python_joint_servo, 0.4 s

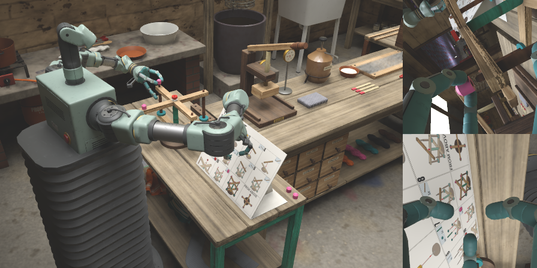R joints 104 67 -107 108 -118 102 55, 439 -387 991, -1 0 -100, -68 73 0, 42, tips 0 -29 133, 25 14 133, -25 15 133. L joints 74 56 -97 62 -26 87 45, 553 276 1010, 14 -98 -14, -6 13 -99, 68, tips 0 87 145, 10 -7 146, -23 -12 151. Torso joints 397. Base. Camera -490 -1278 1959, 54 63 -56, 76 -65 -1
right.servo_j([1.821, 1.172, -1.873, 1.893, -2.057, 1.785, 0.968])
right.gripper.move(0.042)
right.move_thumb(0.000, -0.029, 0.133)
right.move_index(0.025, 0.014, 0.133)
right.move_middle(-0.025, 0.015, 0.133)
left.servo_j([1.284, 0.985, -1.700, 1.088, -0.451, 1.525, 0.784])
left.gripper.move(0.068)
left.move_thumb(0.000, 0.087, 0.145)
left.move_index(0.010, -0.007, 0.146)
left.move_middle(-0.023, -0.012, 0.151)
torso.move(0.397)
base.move(0.000, 0.000, 0.000)

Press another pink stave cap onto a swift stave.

left.servo_j([1.278, 0.978, -1.699, 1.077, -0.448, 1.534, 0.780])
left.gripper.move(0.053)
left.move_thumb(0.000, 0.088, 0.145)
left.move_index(0.007, -0.007, 0.145)
left.move_middle(-0.018, -0.010, 0.149)
